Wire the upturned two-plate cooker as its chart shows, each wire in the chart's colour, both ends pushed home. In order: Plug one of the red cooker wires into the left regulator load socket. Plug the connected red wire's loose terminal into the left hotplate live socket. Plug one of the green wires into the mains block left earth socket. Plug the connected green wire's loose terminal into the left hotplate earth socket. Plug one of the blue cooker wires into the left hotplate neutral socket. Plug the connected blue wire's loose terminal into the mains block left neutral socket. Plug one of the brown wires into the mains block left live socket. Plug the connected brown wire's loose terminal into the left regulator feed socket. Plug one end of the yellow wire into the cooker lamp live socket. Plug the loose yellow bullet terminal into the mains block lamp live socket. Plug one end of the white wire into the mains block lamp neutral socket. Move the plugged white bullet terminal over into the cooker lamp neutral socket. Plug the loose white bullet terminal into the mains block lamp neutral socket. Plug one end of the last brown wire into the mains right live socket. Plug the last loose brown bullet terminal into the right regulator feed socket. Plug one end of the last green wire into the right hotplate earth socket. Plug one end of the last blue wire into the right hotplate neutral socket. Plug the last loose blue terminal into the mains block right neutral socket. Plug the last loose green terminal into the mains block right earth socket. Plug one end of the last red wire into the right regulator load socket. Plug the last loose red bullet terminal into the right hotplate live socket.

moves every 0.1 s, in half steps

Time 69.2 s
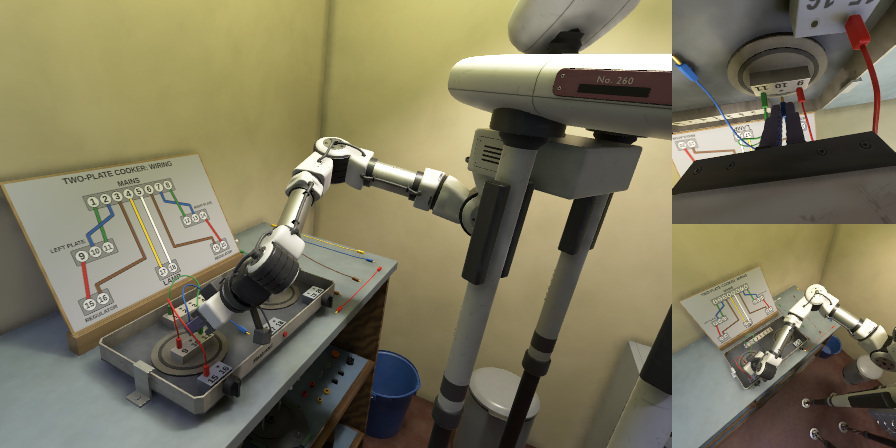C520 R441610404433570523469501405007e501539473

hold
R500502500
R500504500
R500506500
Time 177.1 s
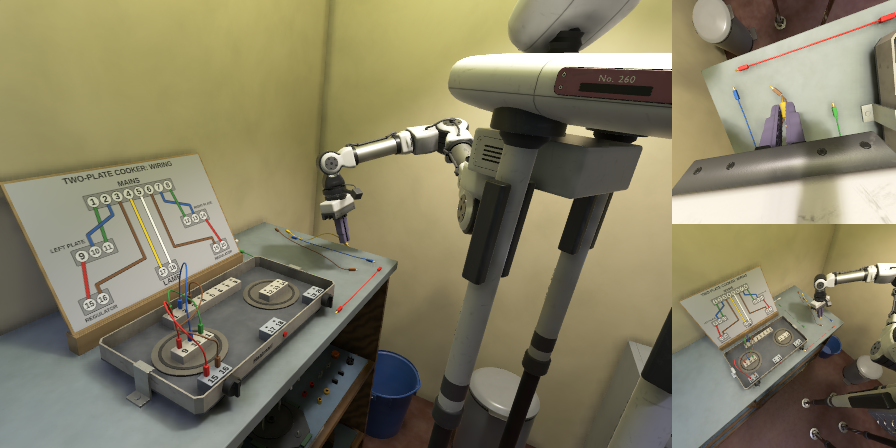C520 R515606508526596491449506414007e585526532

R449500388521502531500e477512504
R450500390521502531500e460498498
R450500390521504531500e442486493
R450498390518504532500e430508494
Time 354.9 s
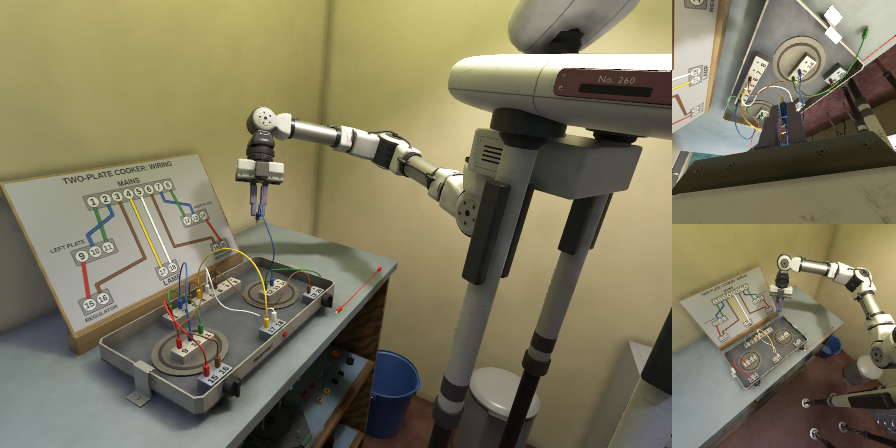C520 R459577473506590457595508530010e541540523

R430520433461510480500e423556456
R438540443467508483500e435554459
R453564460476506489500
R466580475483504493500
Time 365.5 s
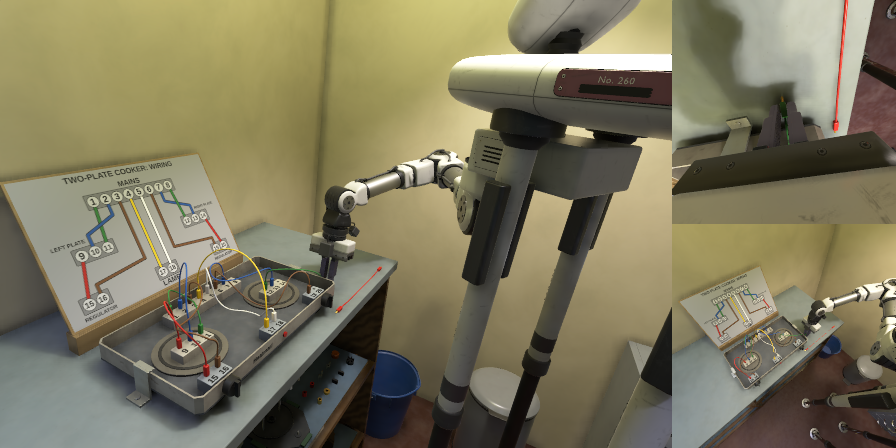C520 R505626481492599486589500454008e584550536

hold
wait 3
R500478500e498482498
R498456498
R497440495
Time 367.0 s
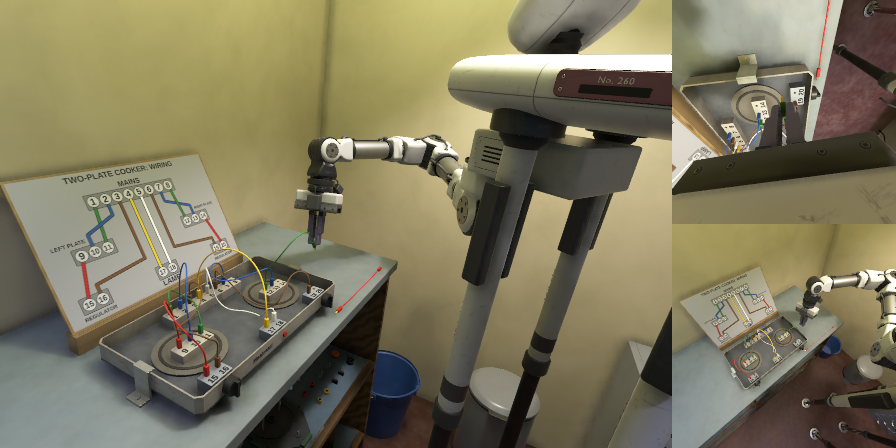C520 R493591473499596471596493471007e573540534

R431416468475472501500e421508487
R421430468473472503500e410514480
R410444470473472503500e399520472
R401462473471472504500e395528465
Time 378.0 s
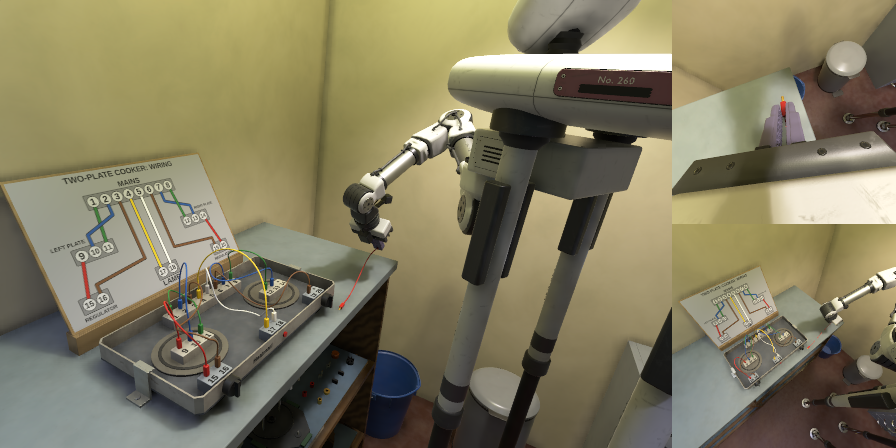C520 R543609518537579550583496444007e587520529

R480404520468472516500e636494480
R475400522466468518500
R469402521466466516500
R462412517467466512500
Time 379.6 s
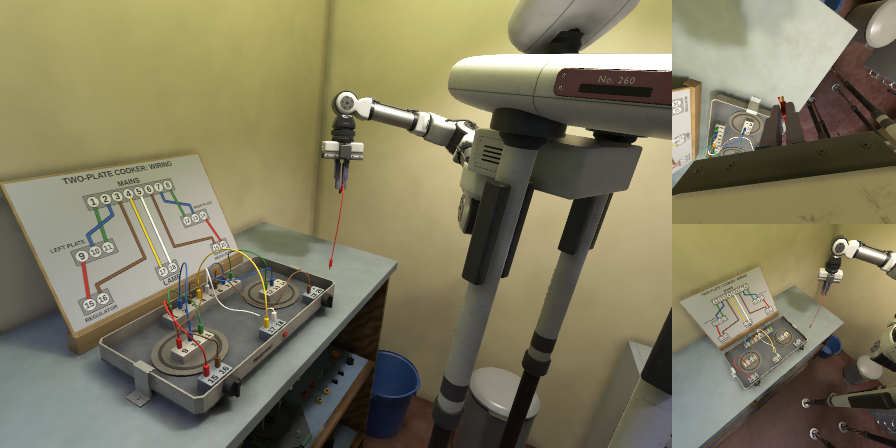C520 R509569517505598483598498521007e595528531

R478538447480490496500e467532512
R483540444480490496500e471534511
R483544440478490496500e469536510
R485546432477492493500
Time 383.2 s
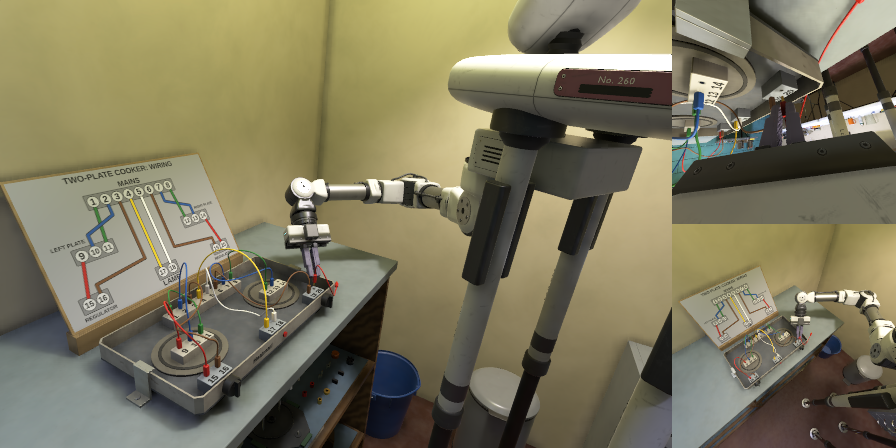C520 R497610461526571435592502539007e565570532

hold
hold
hold
hold
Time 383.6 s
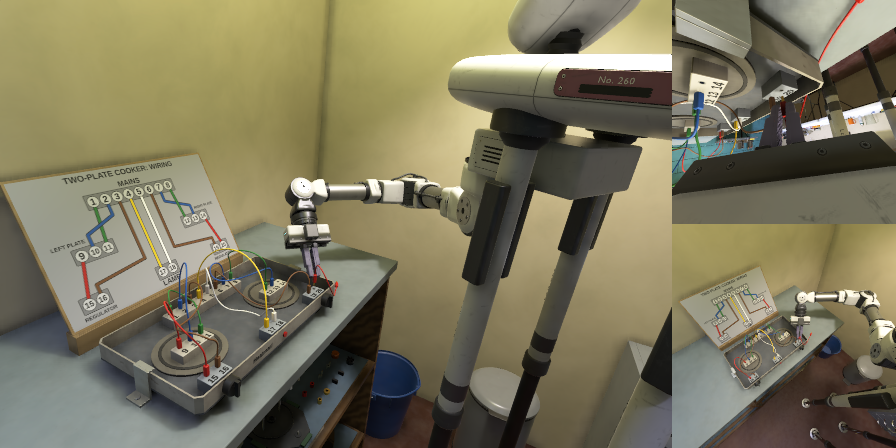C520 R497610461526571435592502539007e565570532

hold
hold
hold
hold
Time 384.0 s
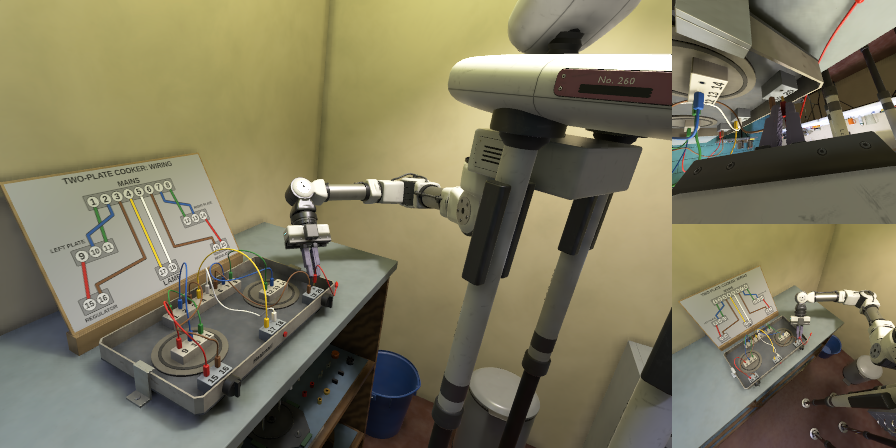C520 R497610461526571435592502539007e565570532

hold
hold
hold
hold
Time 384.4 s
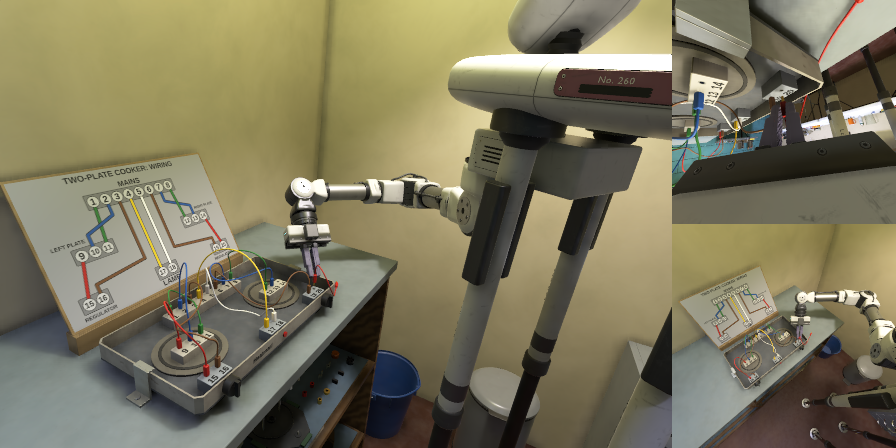C520 R497610461526571435592502539007e565570532

hold
hold
hold
hold
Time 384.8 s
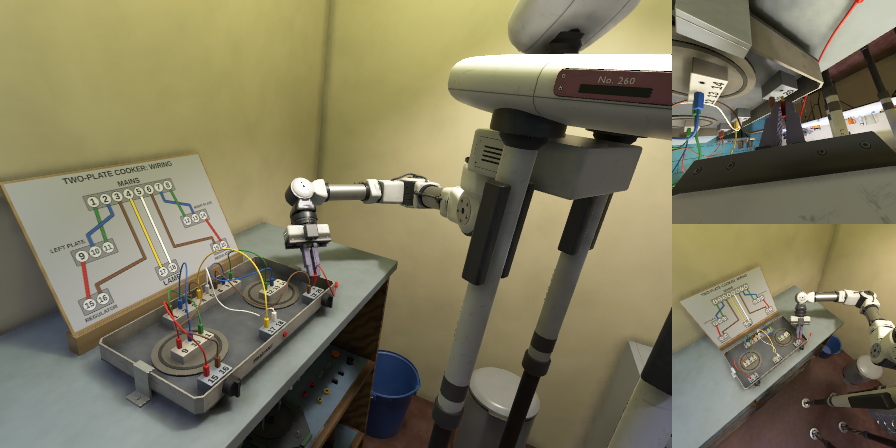C520 R497610461526571435592502539007e565570532

hold
hold
hold
hold
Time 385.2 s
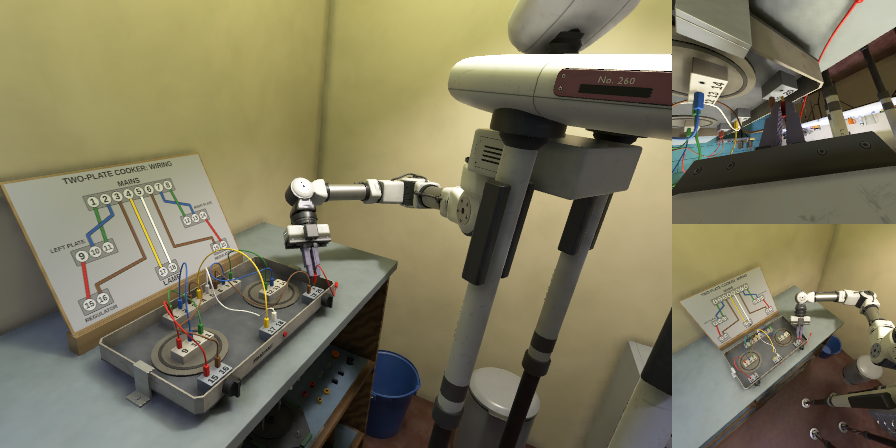C520 R497610461526571435592502539007e565570532

hold
hold
hold
hold
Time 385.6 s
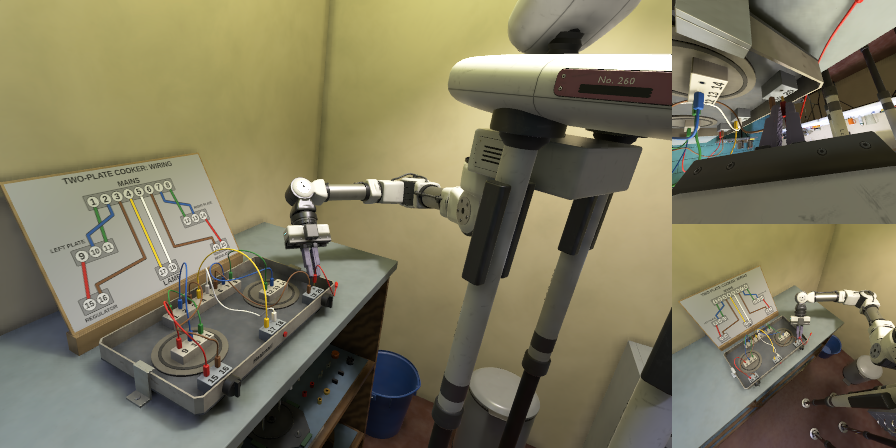C520 R497610461526571435592502539007e565570532

R500504500
R500508500
R500512500
R500512500
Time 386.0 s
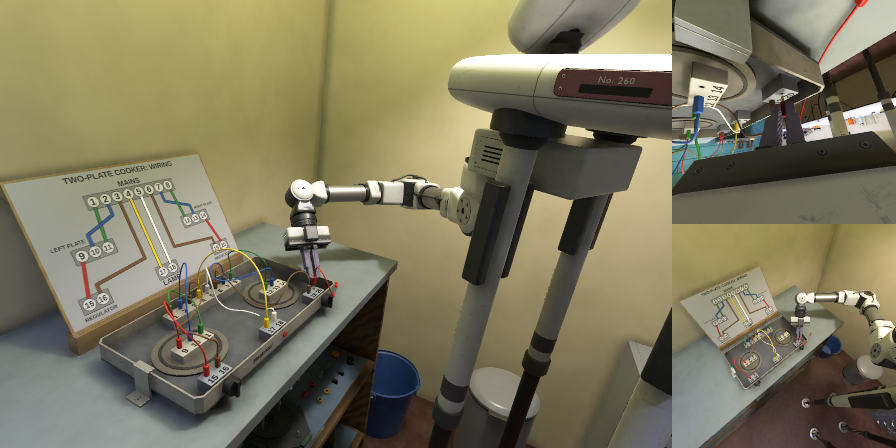C520 R497612461526571435592502539007e565571532

R500514500
R500514500
R500514500
R500516500500502500500
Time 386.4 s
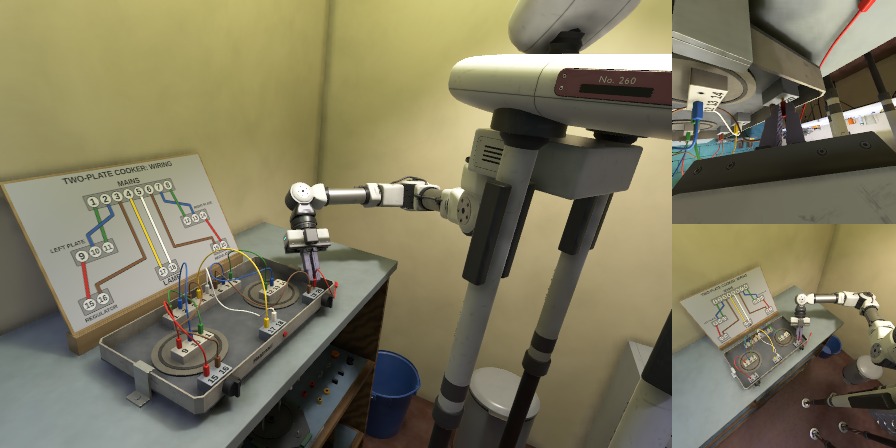C520 R497613461526571434592503539007e566572532

R500520500e502500500
R500522500e502502500
R500524500
R500524500
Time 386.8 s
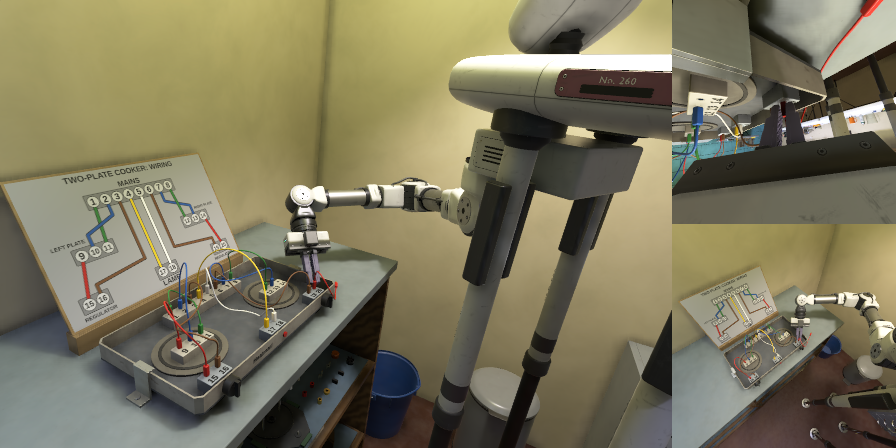C520 R497615461526570433592503538007e566573532

R500526500
R498502500500500500500
R500502500504500501500
hold
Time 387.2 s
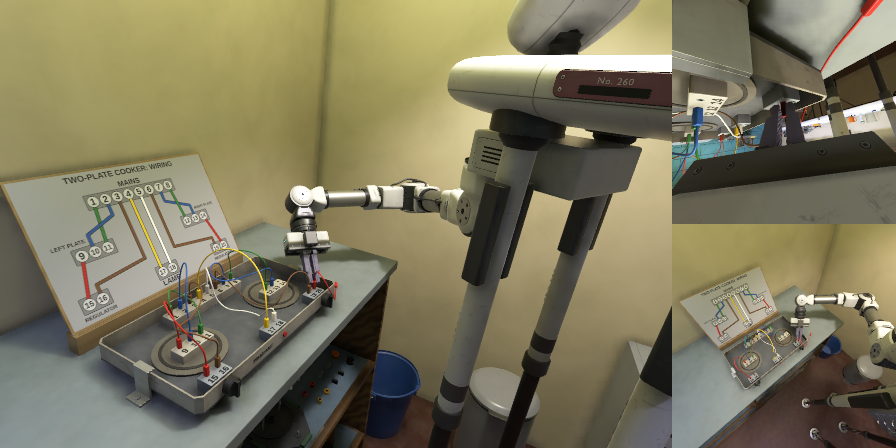C520 R497615461526570433592502538007e566574531

hold
hold
hold
R500498500
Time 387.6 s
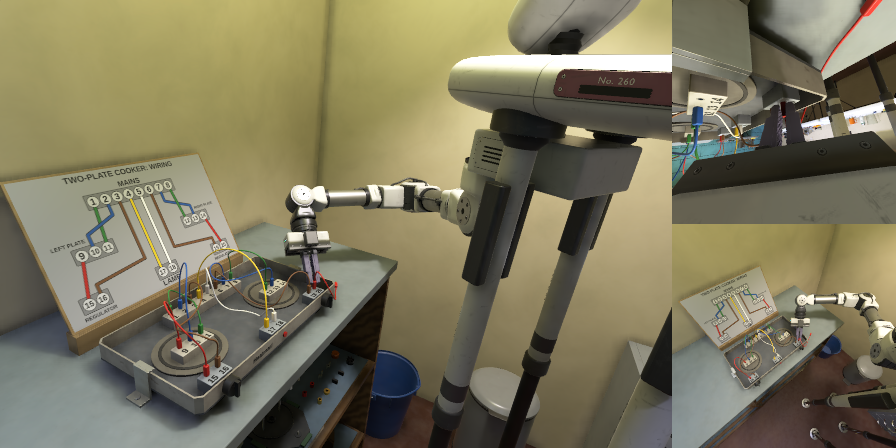C520 R497615461525570434592503538007e566573532

R500496500502500500500
hold
hold
hold
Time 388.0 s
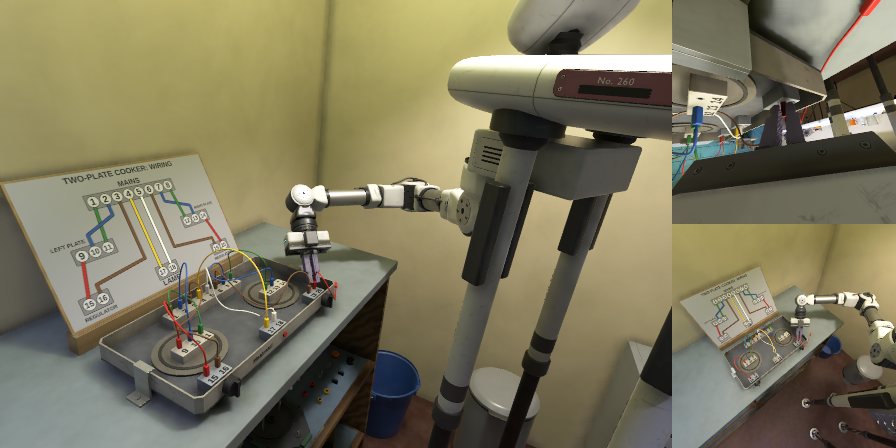C520 R497615461525571435592502538007e566573532

hold
hold
hold
hold
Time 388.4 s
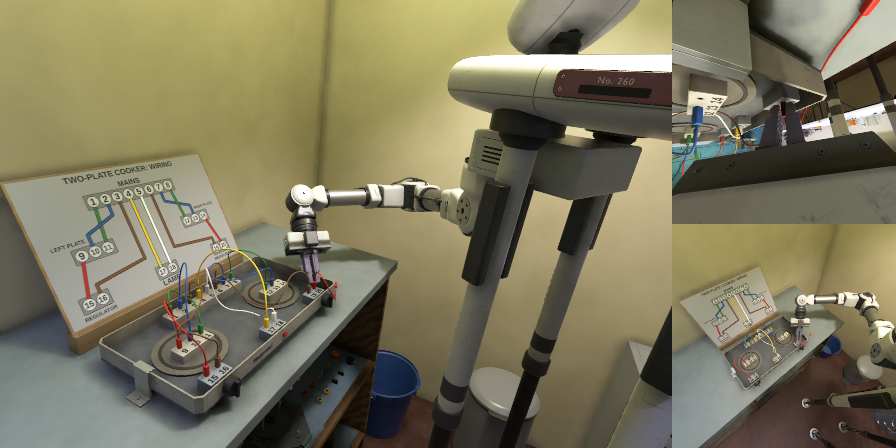C520 R497615461525571435592502538007e566573532

hold
hold
hold
R500500500500500500500
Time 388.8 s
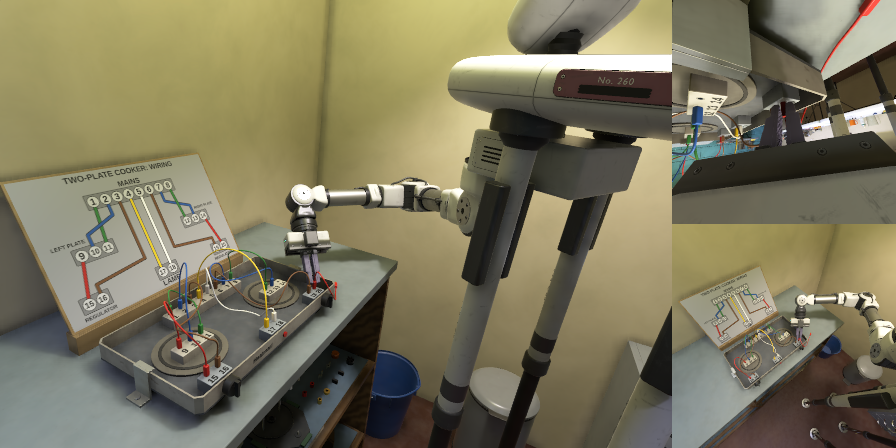C520 R497615461525571435592502538007e566573532

hold
hold
hold
R500500500500500500510
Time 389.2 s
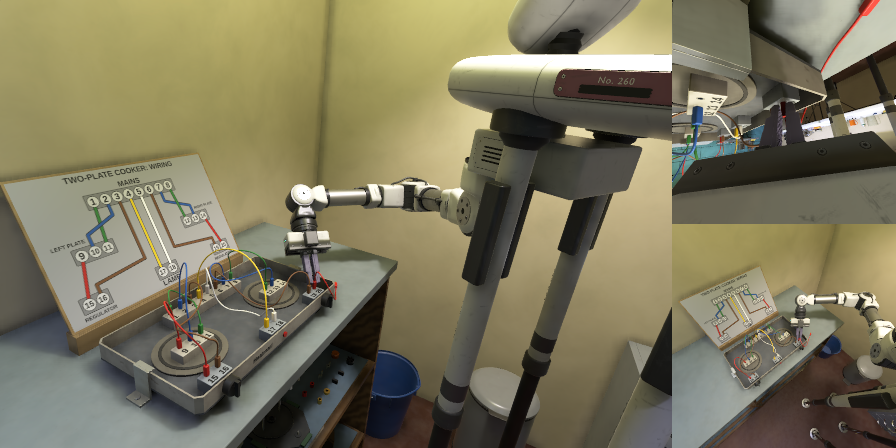C520 R497615461525571435592502538007e566573532

R500500500500500500509
hold
hold
hold
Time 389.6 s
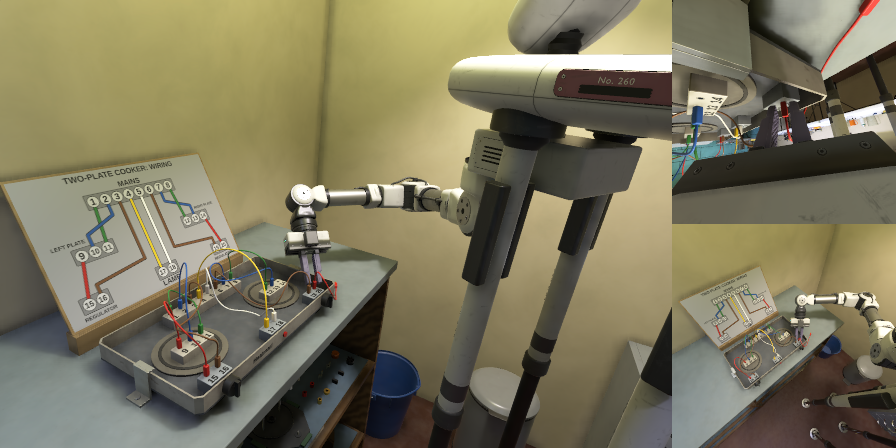C520 R497615461525572435592502538017e566573532

hold
R500496502
R496478511504500499500
R491458523509502498500
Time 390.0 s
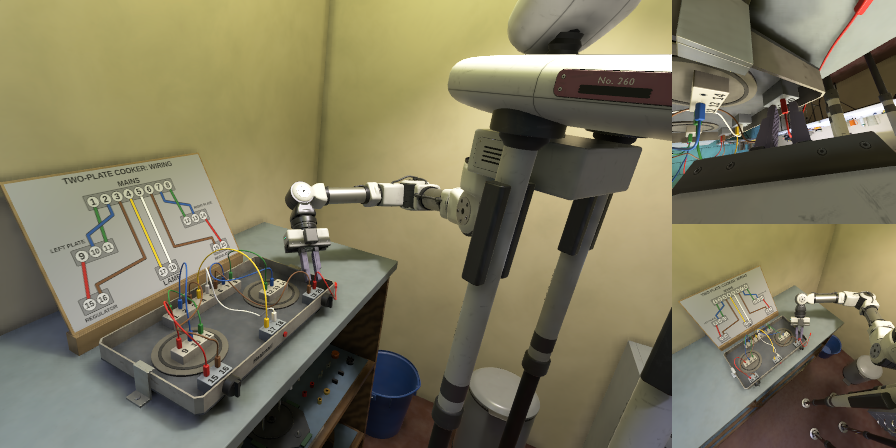C520 R496612462525573436592501538016e566572532

R495450527521504498500
R501452527531506496503e496420509
R513454525548510495500e493394507
R521458527560516495504e494376499
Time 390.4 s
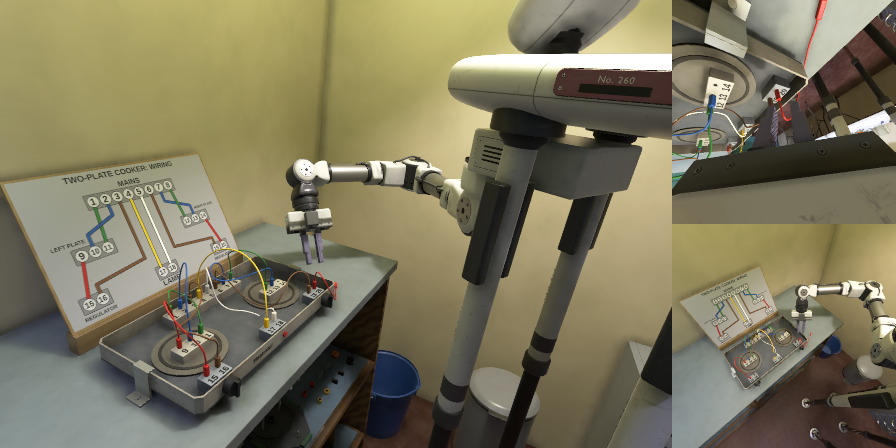C520 R497602468524586455594490532020e564557533

R531468529570518497500e501374494
R537482532571520500500e497378483
R537502532573520502500e489388475
R533522529573522504500e471412470
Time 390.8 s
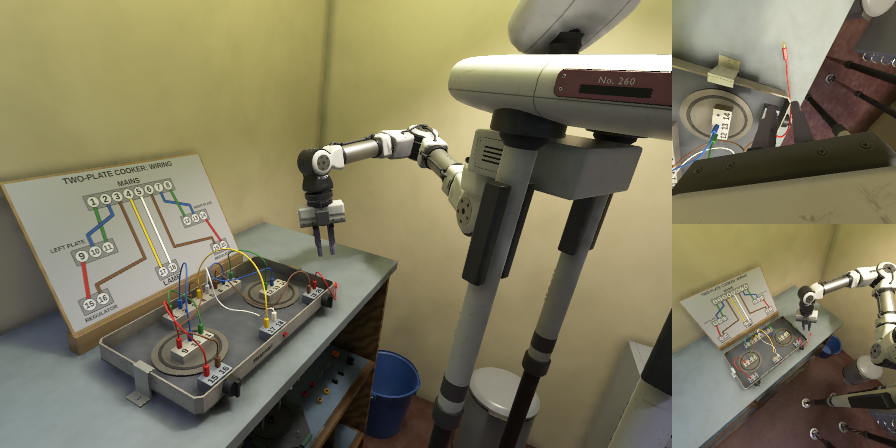C520 R504600474520598498597480510020e563533530

R526538523572522508500e447456471
R521546518571522512500e427474467
R517550516569520513500
R513548515562516514500
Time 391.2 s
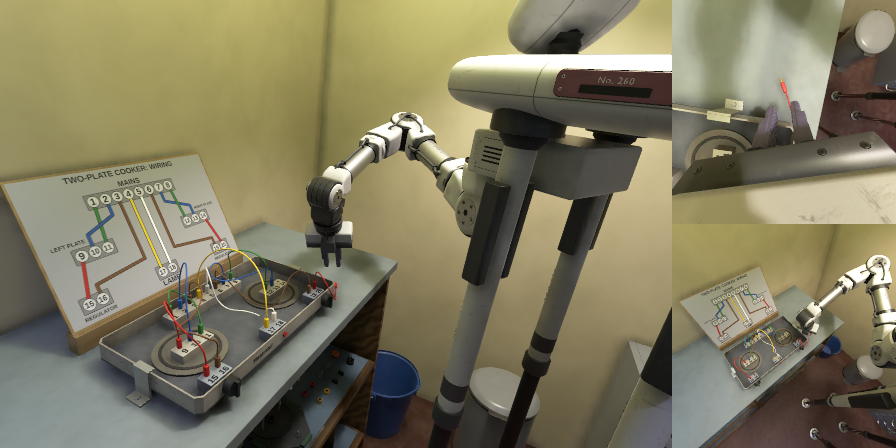C520 R508609478515589542599489488020e550525523

R510546512550512514500
R510546512537510511500
R508548514521506506500
R506544513510504502500e474522489
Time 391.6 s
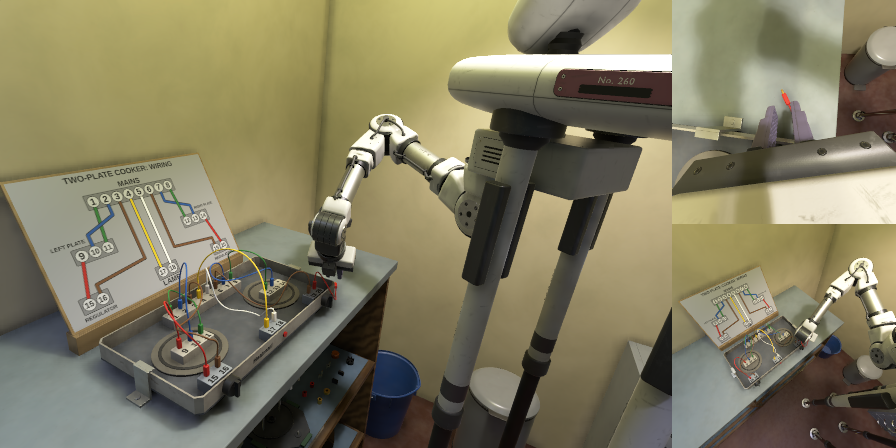C520 R510619481512579561598499481020e536527516

R503528507e489512496
Re496502497
hold
R500500500
R500500500500500500503
R501506504500498500500
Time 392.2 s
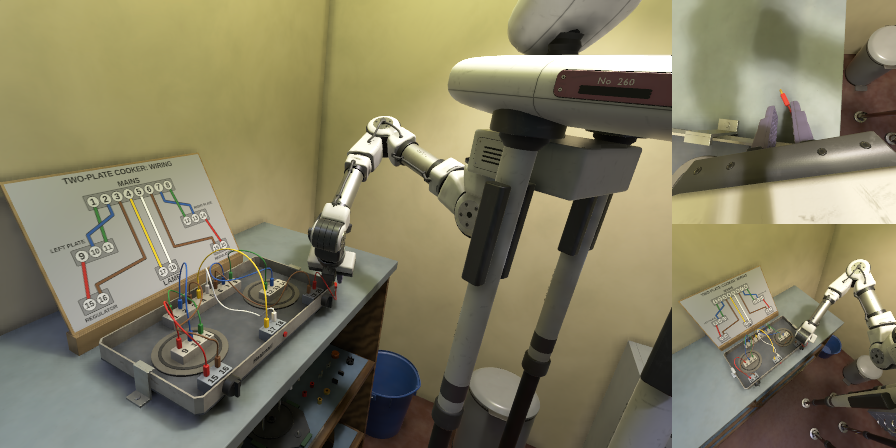C520 R510621481513578561598499481020e535529516

R502516511498494502505
R505526517496494501500
R508532522496494501500
R506530520496494501500
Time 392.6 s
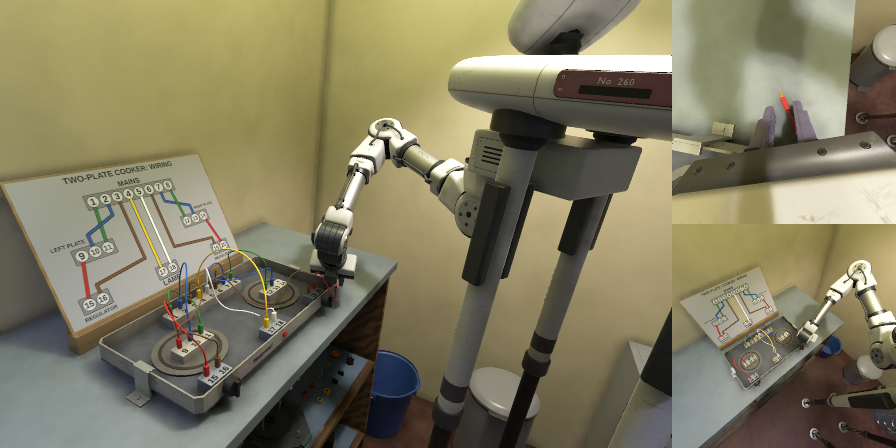C520 R511625484510580560599499484025e537531518

R503522515
R502514509500500500475
hold
hold
